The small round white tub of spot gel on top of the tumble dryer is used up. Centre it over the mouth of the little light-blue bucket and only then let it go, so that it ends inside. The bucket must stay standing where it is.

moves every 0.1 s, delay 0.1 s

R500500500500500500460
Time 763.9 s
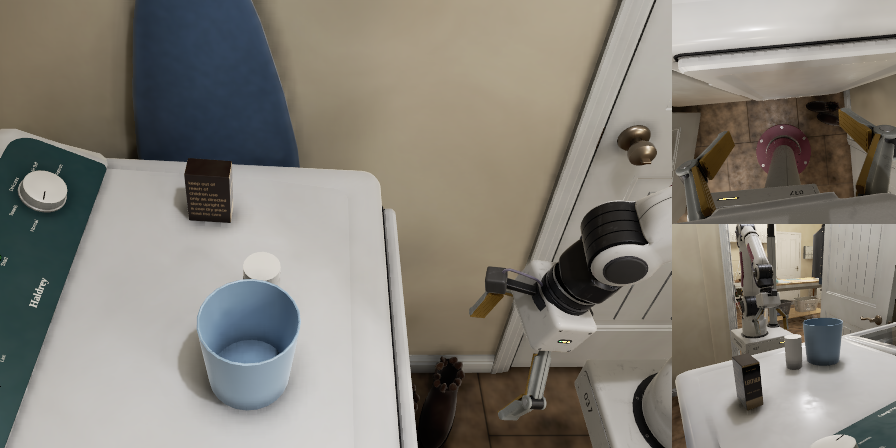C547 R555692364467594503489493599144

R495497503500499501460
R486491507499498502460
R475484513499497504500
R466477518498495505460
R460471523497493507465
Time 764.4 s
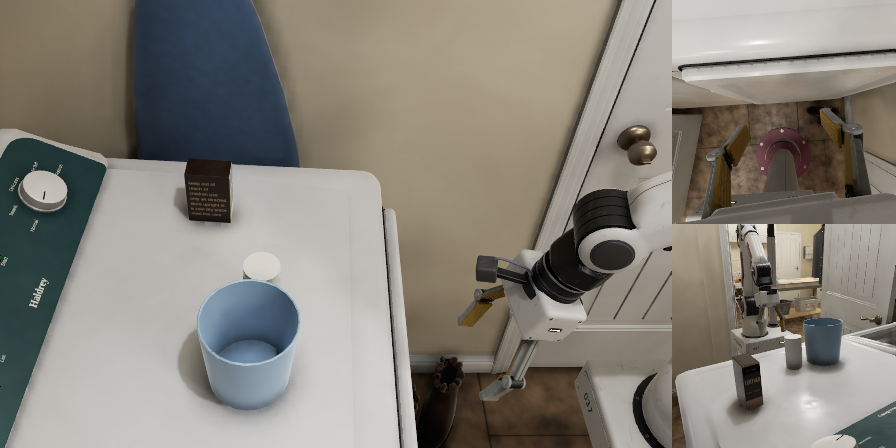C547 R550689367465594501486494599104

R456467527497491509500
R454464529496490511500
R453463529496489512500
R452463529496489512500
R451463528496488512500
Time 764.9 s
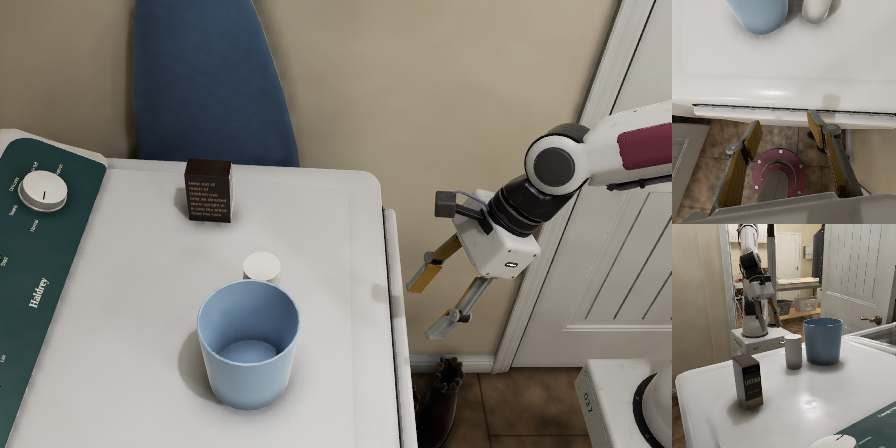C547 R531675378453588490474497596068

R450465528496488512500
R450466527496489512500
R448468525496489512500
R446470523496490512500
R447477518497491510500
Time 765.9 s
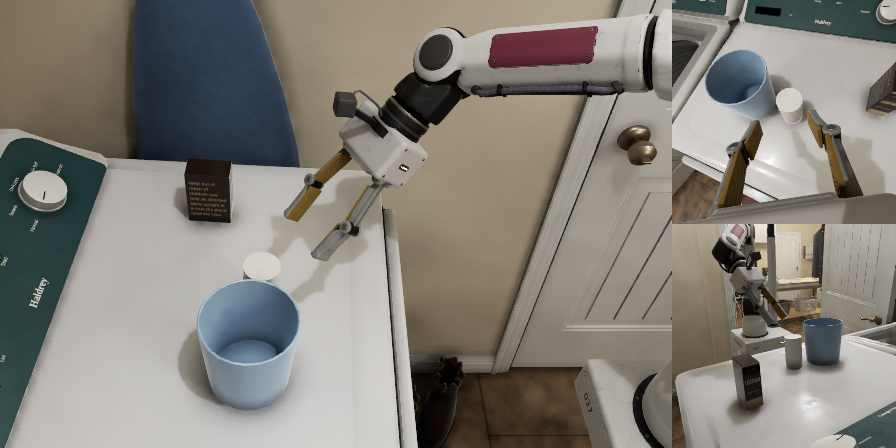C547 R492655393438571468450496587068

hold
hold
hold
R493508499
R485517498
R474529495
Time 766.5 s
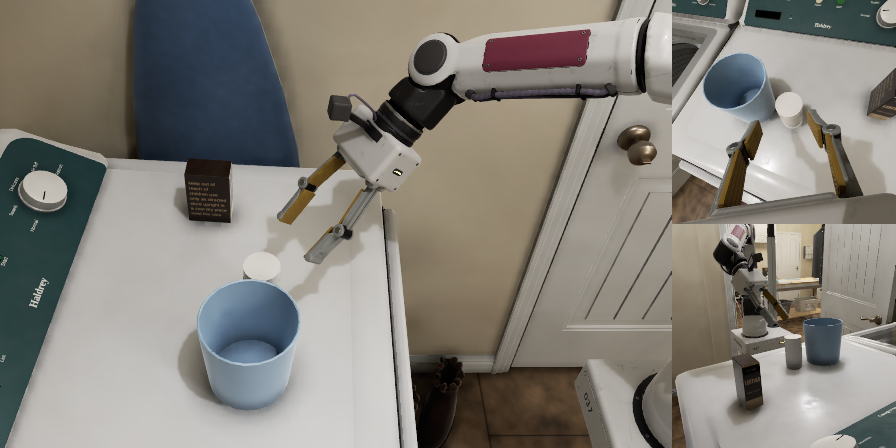C547 R490656393437570468450495587068

R469535493
R470535491
R475529491
R482521493
R487514494
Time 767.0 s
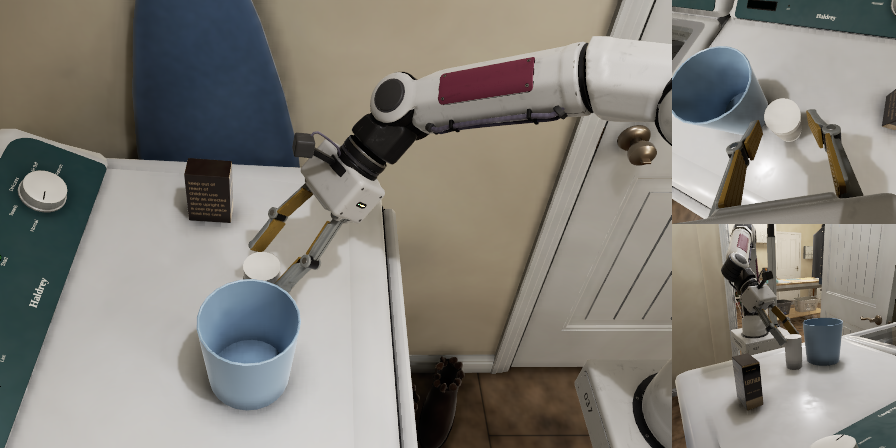C547 R479669390437571467450496587068

R493508497
hold
hold
R500500500
hold
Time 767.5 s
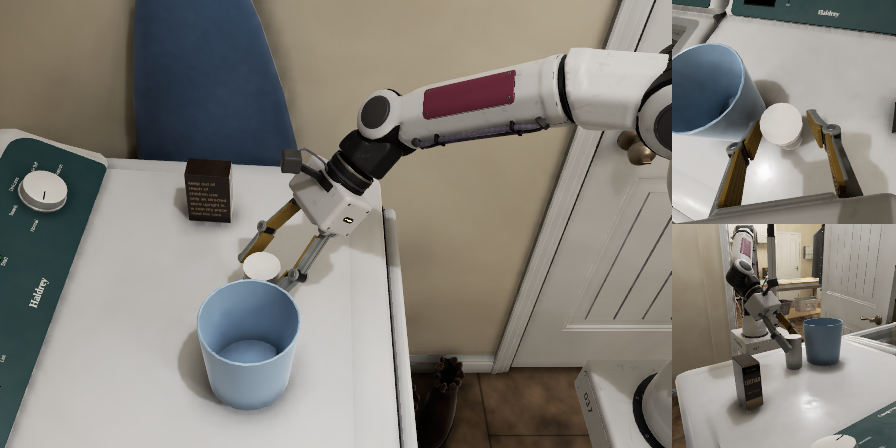C547 R476673389437570468450495587068

R500500500500500500478
hold
R500500500
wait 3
R500498500
R502491501
R504480501
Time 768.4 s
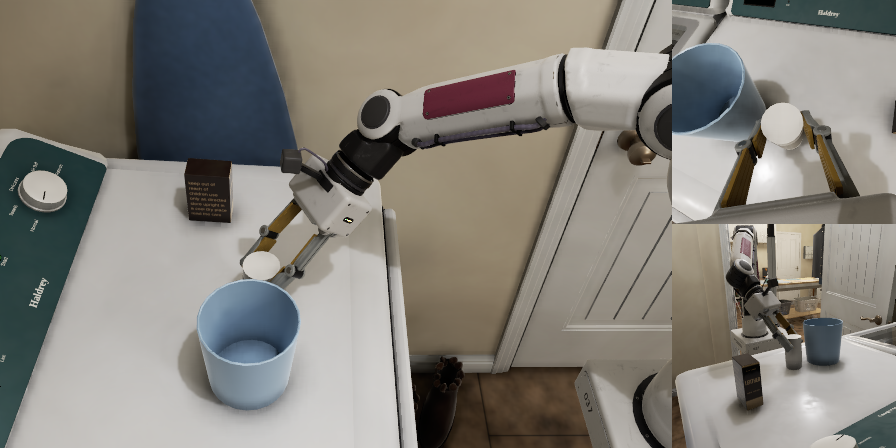C547 R476673389437570468450495587051

R508465503
R510453503
R513444504500502500500
R514440504500504500500
R514438504499508500500
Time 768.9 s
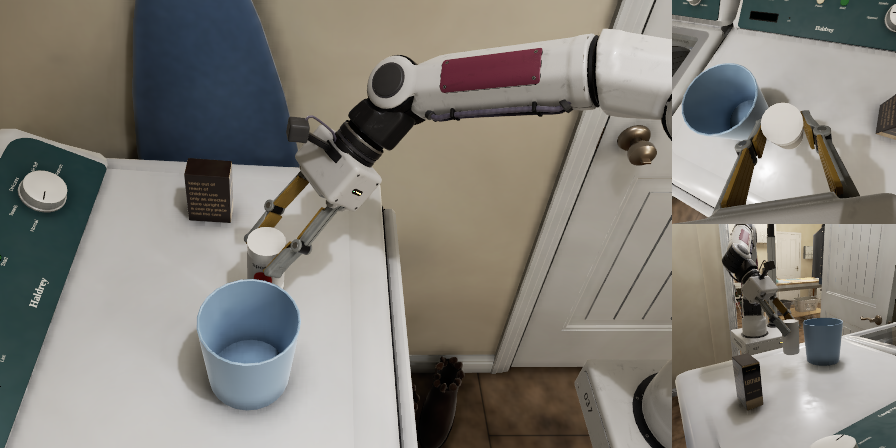C547 R479659390437570468451495587051

R513440503499511500500
R509449497499512500500
R505461490499511500500
R499473479499510501500
R495482470499510501500
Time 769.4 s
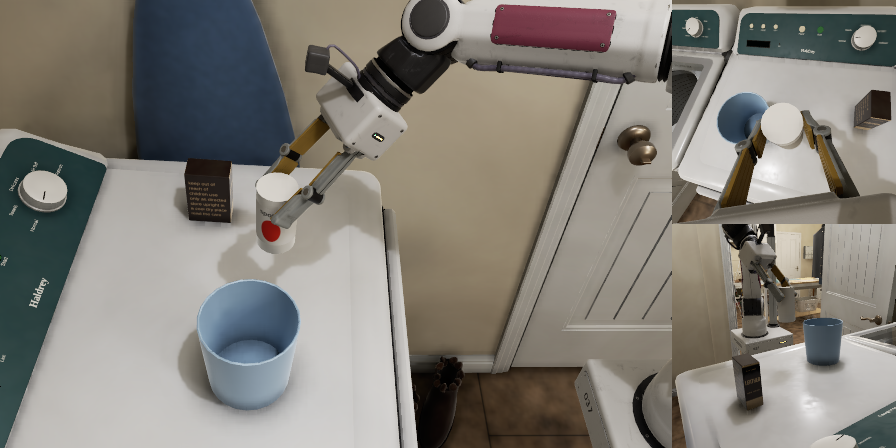C547 R484635389433570477464496593051

R490491456499512501500
R487497448498514500500
R485504446498513500500
R487506451498511500500
R489508461499508500500
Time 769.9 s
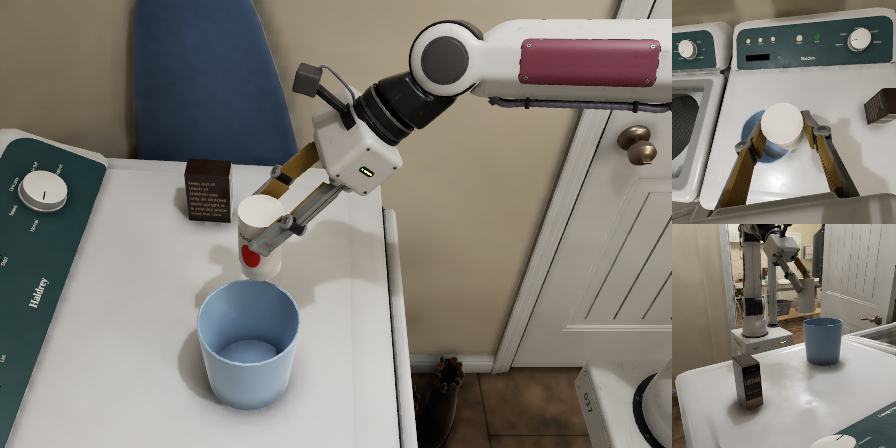C547 R479631372429570488481498598051

R493508471499505500500
R496506484499503500500
hold
hold
hold
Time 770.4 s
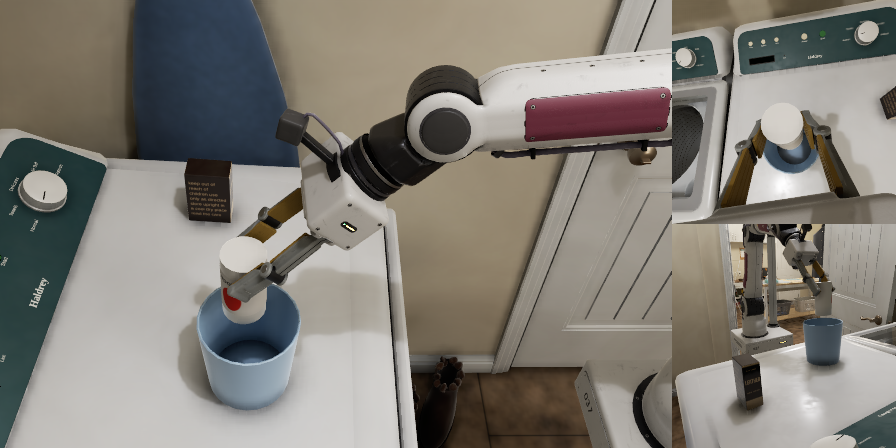C547 R476634360429570493489499599051

R500499500
R500501500
R500512500
R500526499
R499542499
R499551499
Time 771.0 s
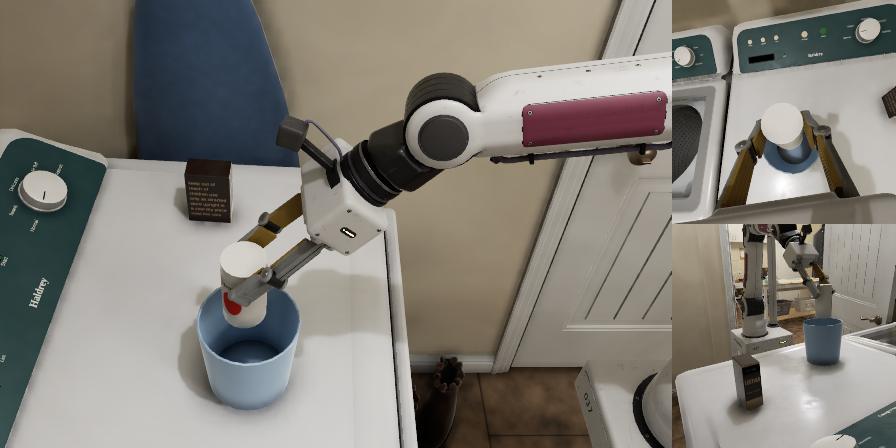C547 R476638360429570493489499599051

R498551500
R498546500
R498534500
R498525500
R499514500
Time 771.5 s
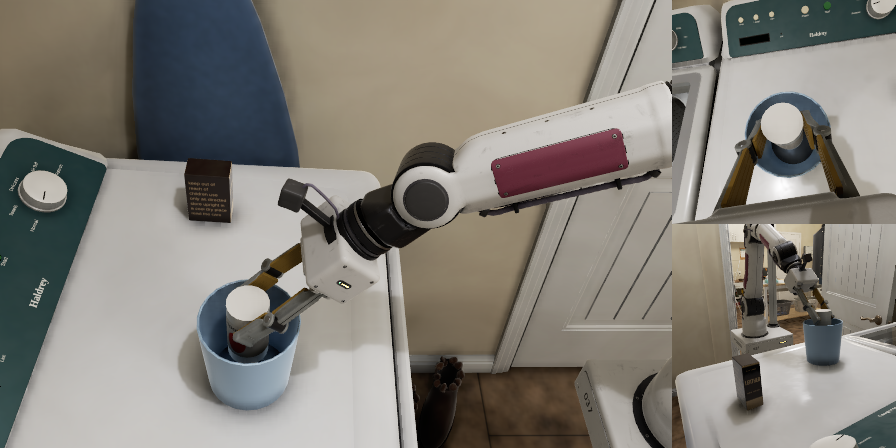C547 R475657360429570493489499599051

hold
hold
hold
R500499500500500500516
hold
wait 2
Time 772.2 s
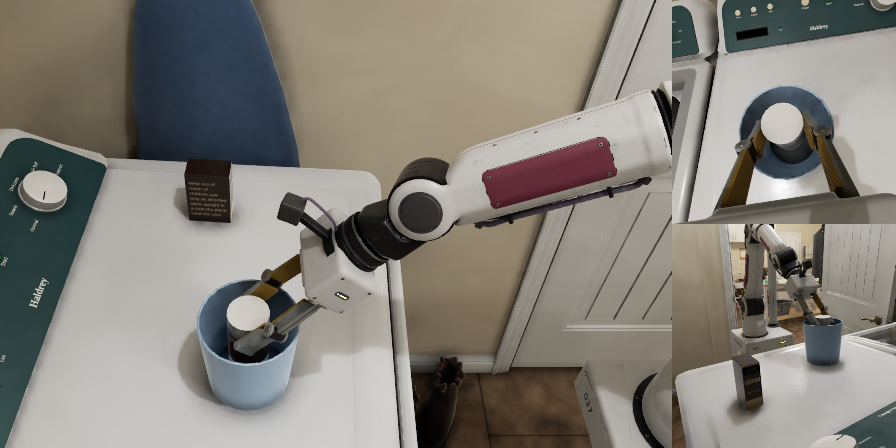C547 R475661360429570493489499599051

hold
hold
R500499500
R501491500
R504480500
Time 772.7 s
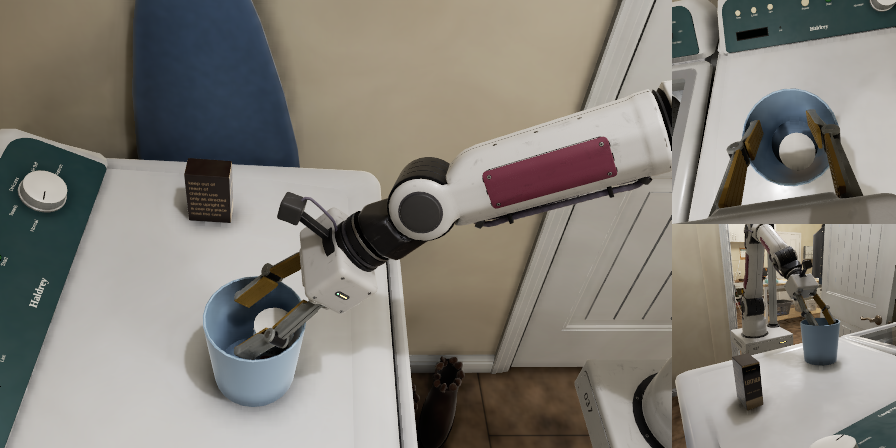C547 R475661360429570493489499599067

R510467501
R516459502
R524454503
R530455503
R530461503
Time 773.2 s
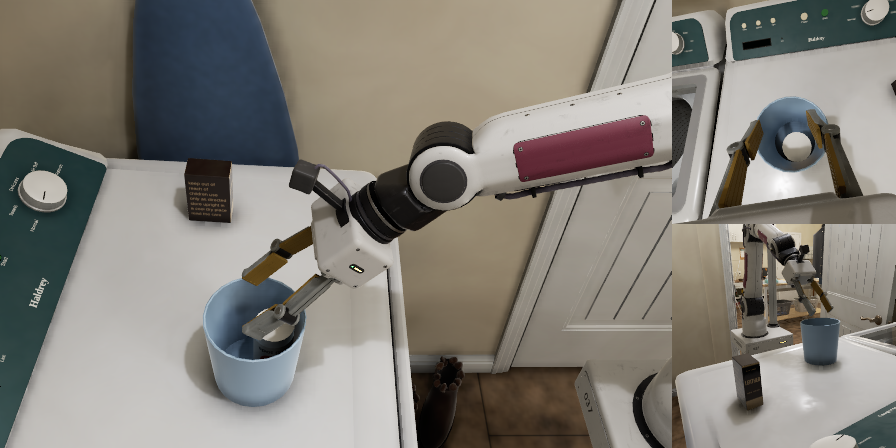C547 R480648361429570493489499599067

R526470503
R516482502
hold
hold
hold
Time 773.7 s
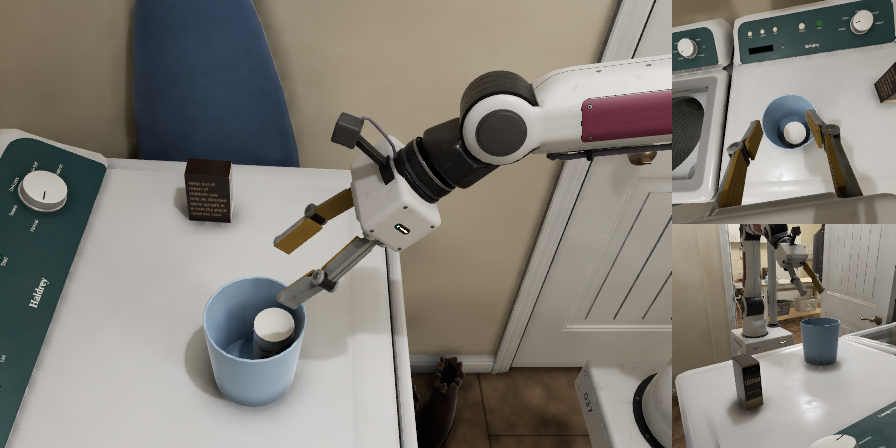C547 R489636361429570493489499599067

hold
hold
hold
hold
hold
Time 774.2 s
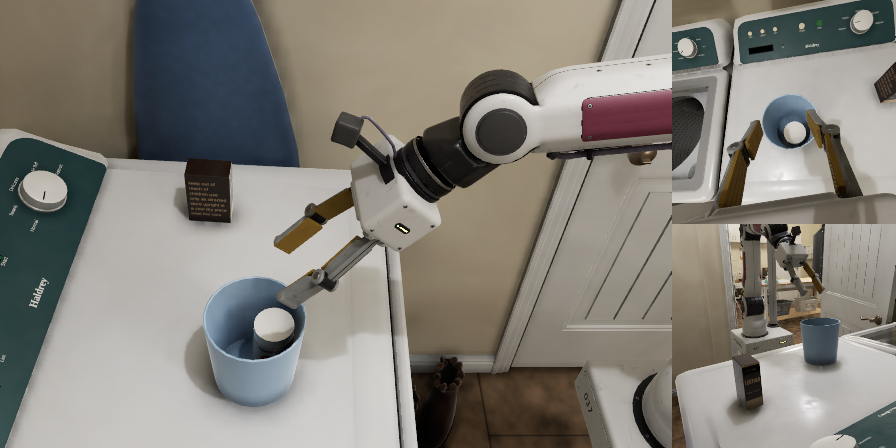C547 R489636361429570493489499599067

hold
hold
hold
hold
hold
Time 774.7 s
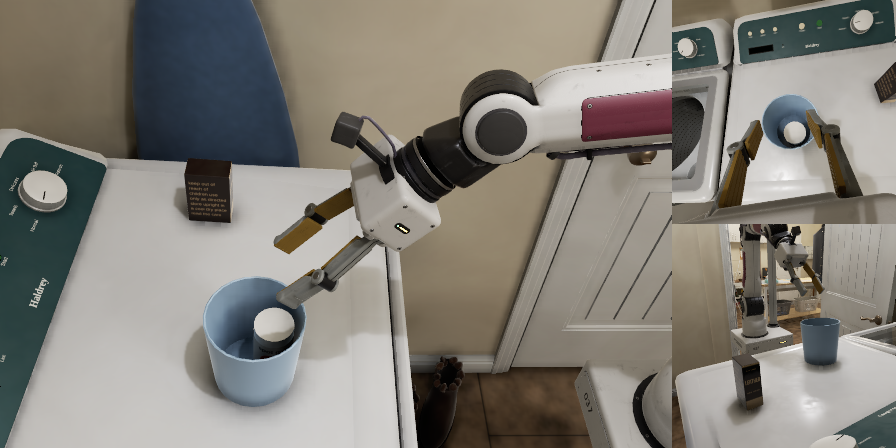C547 R489636361429570493489499599067

done
